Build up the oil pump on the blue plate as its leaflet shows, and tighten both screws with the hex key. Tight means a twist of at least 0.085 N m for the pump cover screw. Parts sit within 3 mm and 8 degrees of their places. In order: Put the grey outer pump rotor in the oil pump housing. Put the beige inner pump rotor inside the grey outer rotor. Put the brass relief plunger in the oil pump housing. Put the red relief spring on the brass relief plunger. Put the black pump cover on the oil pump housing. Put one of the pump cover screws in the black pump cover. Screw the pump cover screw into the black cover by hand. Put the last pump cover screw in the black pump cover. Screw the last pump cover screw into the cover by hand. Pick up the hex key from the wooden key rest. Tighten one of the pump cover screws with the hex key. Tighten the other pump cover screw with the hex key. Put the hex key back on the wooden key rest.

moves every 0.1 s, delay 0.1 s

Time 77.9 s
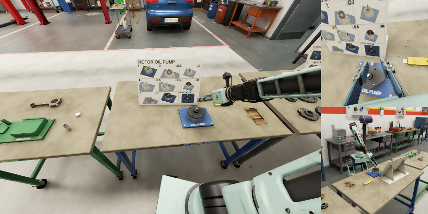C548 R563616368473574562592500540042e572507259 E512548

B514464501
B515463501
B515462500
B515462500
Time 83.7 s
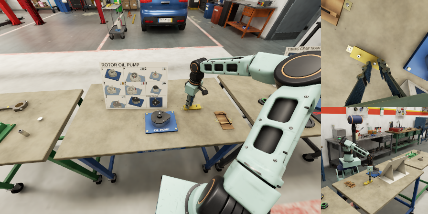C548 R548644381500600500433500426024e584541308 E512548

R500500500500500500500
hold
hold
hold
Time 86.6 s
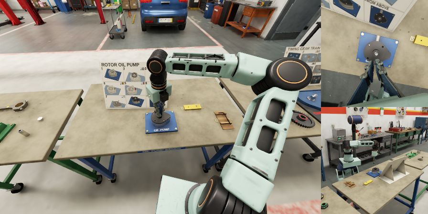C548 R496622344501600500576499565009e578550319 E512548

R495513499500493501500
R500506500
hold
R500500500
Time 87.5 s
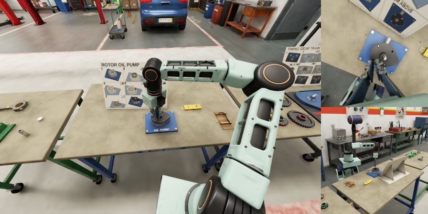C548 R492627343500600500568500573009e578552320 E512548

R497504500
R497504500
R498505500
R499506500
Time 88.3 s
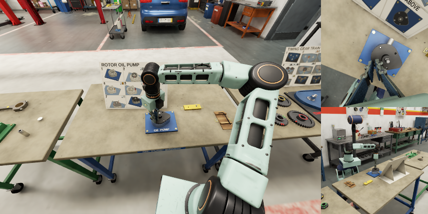C548 R491631343500600500568500573009e576554322 E512548

R500500500
hold
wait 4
R499500500
R499500500500505500500
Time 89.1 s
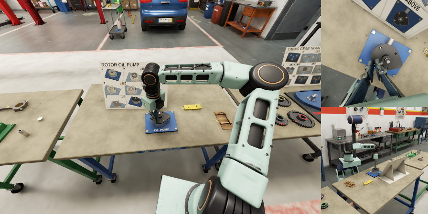C548 R491631343500600500568500573009e576554322 E512548

R499500500501526501500
R499501499501548501500e496482492
R499501499500558501500
R499501499500559501500e493477489
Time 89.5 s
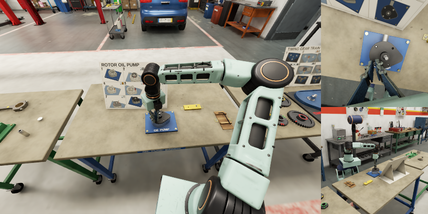C548 R491631343500600500590500543009e575549320 E512548

R499501499500560501500
R499501499500560500500e489476488
R498501499500559500500
R498501499500559501500e486476487
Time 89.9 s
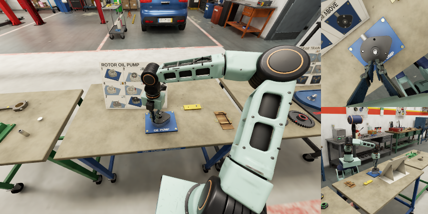C548 R491631343500600500585500447009e570536314 E512548

R499501498501560501500
R499501498500560500500e484477485
R498501498500560500500
R498501498500560501500e481480485
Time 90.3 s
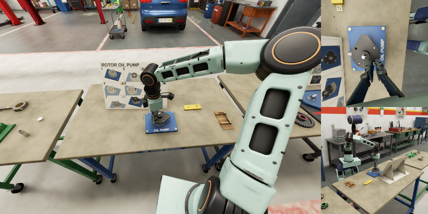C548 R491631344500600500523500403009e565529309 E512548

R498502497500560501500
R498502497500559501500
R498502497500559500500e479484485
R498502497500559500500
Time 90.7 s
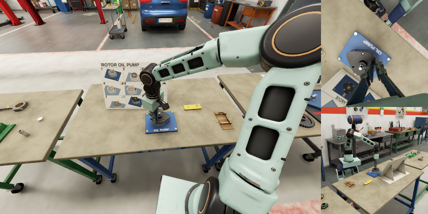C548 R491631344500600501430500429009e555518300 E512548

R498502496500560501500
R497502496500560501500e481489487
R497502496499559501500e483491490
R497502496499559501500e483492490
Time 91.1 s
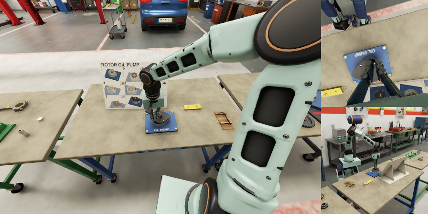C548 R491631344500600501400500500009e548514295 E512548

R497502496500559501500e483493490
R496502496500559501500e484494491
R496502496500560501500e485495492
R496502496499559501500
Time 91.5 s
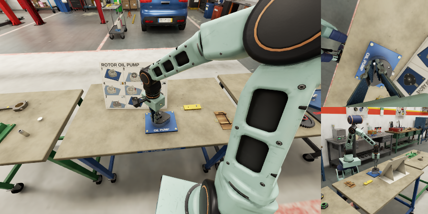C548 R492631344500600501437500578009e541511290 E512548

R496502496499559501500
R496502496500558501500
R496502496500560501500
R496502496500556501500
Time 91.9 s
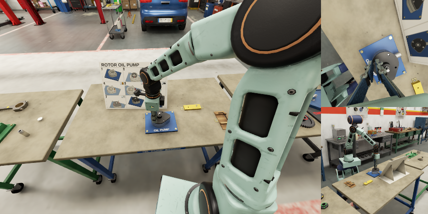C548 R492631344500600501520499598009e535509287 E512548

R495502496499534501500
R496502496499512501500
hold
hold
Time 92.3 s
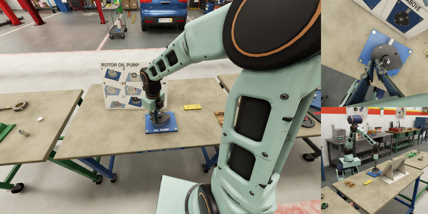C548 R492631344500600501568499573009e532508285 E512548

R497501498499498500510
R498499499499493500508
R499499500499473501500
R501500500499451500500
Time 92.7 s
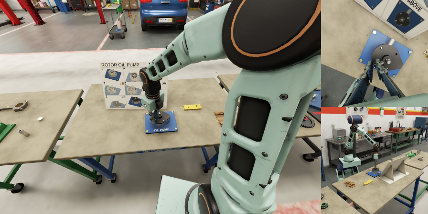C548 R491631344501600501566499576017e532508285 E512548

R501501500499441500500
R500500500499440500500e513504508
R501500500500440500500
R500501500500440500500
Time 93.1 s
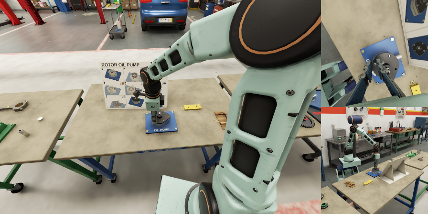C548 R492631344500600500481500598017e538509288 E512548

R499500500500440500500
R500500500499441500500e516506511
R501500500499441499500
R500501501500441500500
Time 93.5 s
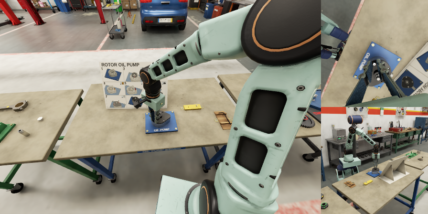C548 R491631344500600500417500556017e542511291 E512548

R499501500500440500500e518508512
R501500499499441500500
R501500500499441499500
R500500500500440499500e520514515
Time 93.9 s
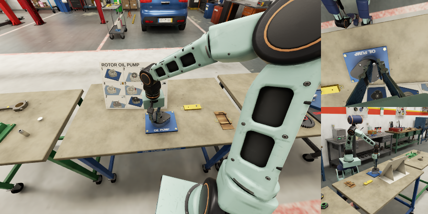C548 R491631344500600500404500470017e549514296 E512548

R499500500500441500500
R500500501499441500500
R500501500499440499500e520519517
R500501500500440499500
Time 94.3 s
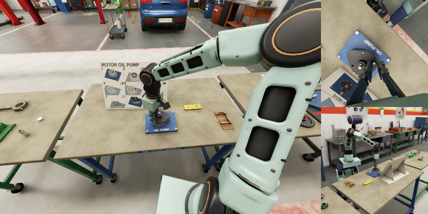C548 R491631344500600500463500407017e558521302 E512548

R500500500500441500500e520522517
R500500500499441500500
R500501501499441499500
R500500500500441499500e514524515
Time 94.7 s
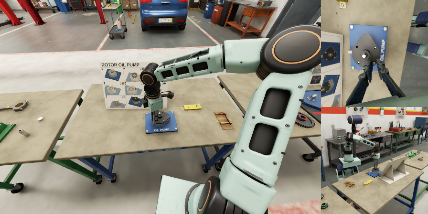C548 R491631343500600500550500414017e567530310 E512548

R500500499500441499500
R501500500500441499500
R499500500499440499500e510526514
R499500500499441499500
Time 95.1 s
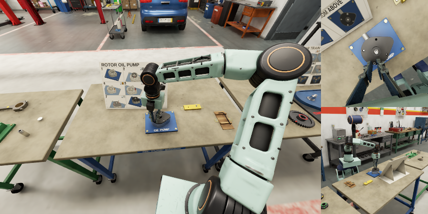C548 R491631343500600501599500485017e572540315 E512548

R500501500499441500500
R500501499500444500500e507522510
R500501500500465500500
R500500500500488499500
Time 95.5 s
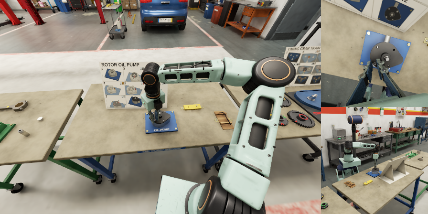C548 R491631343500600500575500566017e576550321 E512548

hold
R500500500500500500500
hold
R500500500500501500483
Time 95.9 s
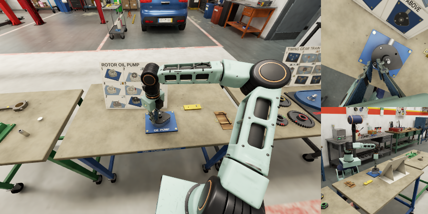C548 R491632343500600500567500574017e576552321 E512548

hold
R501500500500506500500
R501500499500526501500
R501500499500547501500e496483492
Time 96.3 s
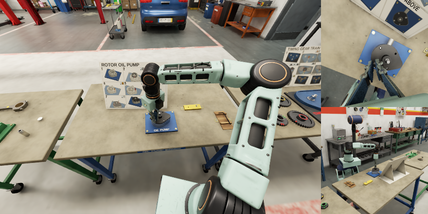C548 R491632343500600500570500571009e576551321 E512548

R500500499500558500500
R500500499500560500500e491477489
R500500499500561500500
R500500499500560501500e489476487
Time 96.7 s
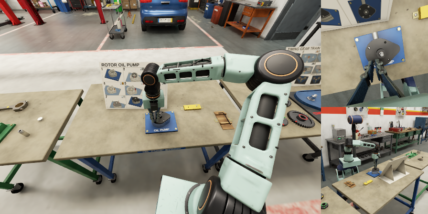C548 R491632343500600500600500501009e573542317 E512548

R500500499501559500500
R500500499501560500500e486476485
R500500499500560500500
R500500499500559501500
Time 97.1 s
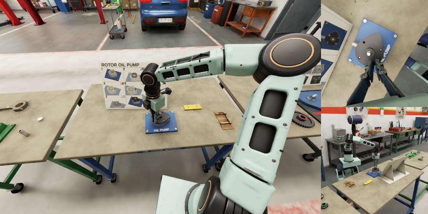C548 R492632344500600500563500422009e568532311 E512548

R499500499501560500500e482478484
R499501499501560500500
R499501499500559500500
R499501499500558500500
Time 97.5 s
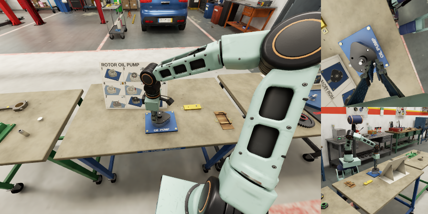C548 R491631344500600500467500406009e557520302 E512548

R500501499501559500500e481485485
R500501500501560500500
R500501500500559501500
R500501500500559500500
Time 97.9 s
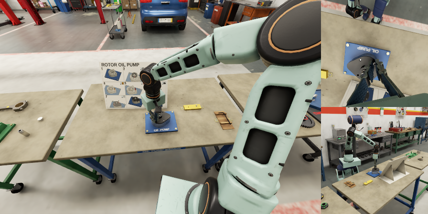C548 R492631344500600500406500466009e549514296 E512548

R500501500501559500500e483491489
R500501500501559500500
R500500500500560500500
R500500500500560500500
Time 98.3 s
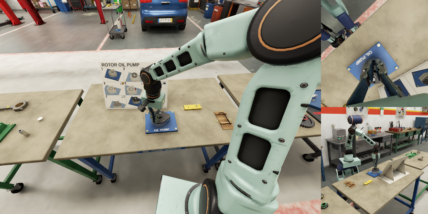C548 R492631344500600500409500542009e543512292 E512548

R501500500501559500500
R501500500501559500500e489497493
R501500500500560500500
R501500499500559500500
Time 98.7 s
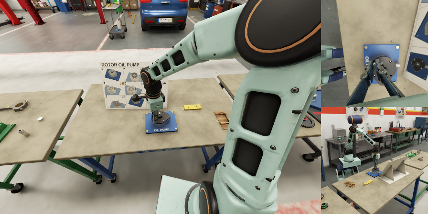C548 R492631344499600500487500599009e536509288 E512548

R501500499500559499500
R501500499500555499500
R501500499500535499500
R501500499500512500500
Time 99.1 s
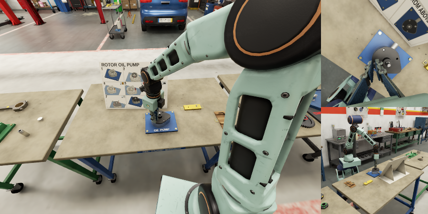C548 R492631344499600500559500581009e533508285 E512548

hold
hold
R501500499500498499510
R501500499500494499508
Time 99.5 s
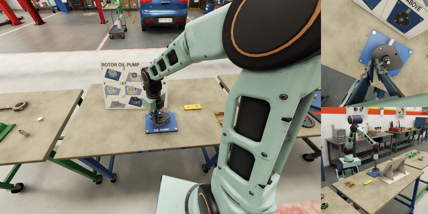C548 R492631344499600500568500573009e532508285 E512548

R501500499499473499500
R500500500499451500500e511503507
R500501500500442500500
R500500500500440500500
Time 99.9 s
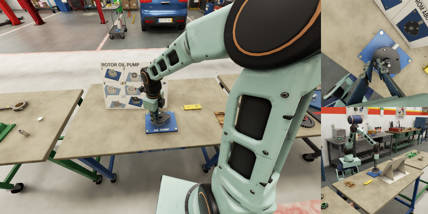C548 R492631344500600500536500593017e534509286 E512548

R499500500500441500500
R500500500499441500500e514504509
R501500500499440500500
R500500501500441500500
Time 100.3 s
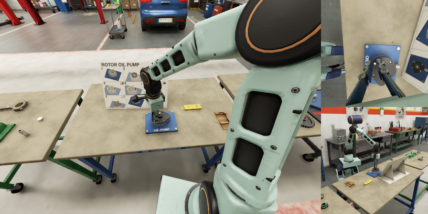C548 R492631344500600500449500586017e539510289 E512548

R500501500500441500500e516506510
R500500500500441500500
R500500500499441500500
R500500499499440499500e519511514
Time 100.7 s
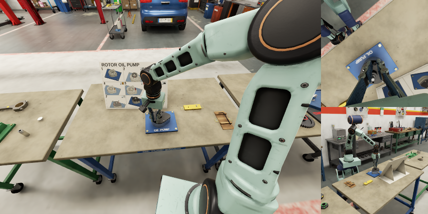C548 R492631344500600500400500503017e547513294 E512548

R500501500500441499500
R500501501500440500500
R500500500499441500500e521516516
R500500500499441499500
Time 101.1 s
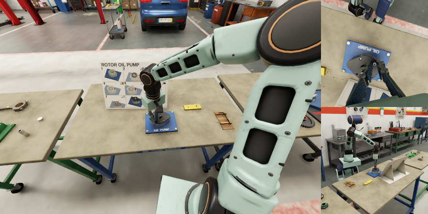C548 R492632344500600500435500424017e556519301 E512548

R500500500500440499500e521519517
R500500500500441500500
R501500500499441500500
R500501500499441499500e517523517
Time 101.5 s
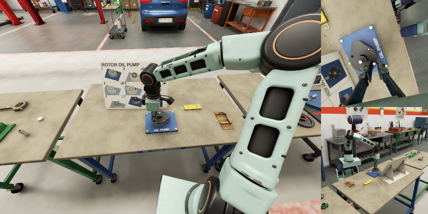C548 R492632343500600500518500402017e565527308 E512548

R499501500500441499500
R500500500500440499500e515525516
R500500500499440499500
R500500500499440500500
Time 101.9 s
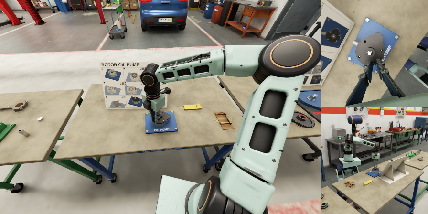C548 R491632343500600500582500443017e570535313 E512548

R499500500500441500500e511524512
R500500500500441499500
R500501500500440499500e507525512
R500501500499445499500
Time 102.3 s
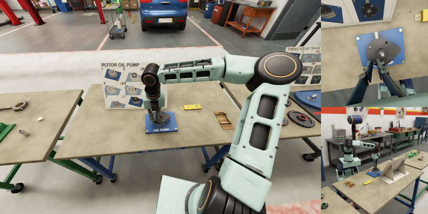C548 R491632343500600500592500540017e575549320 E512548

R500500500499466500500
R499500500500488500500
hold
hold
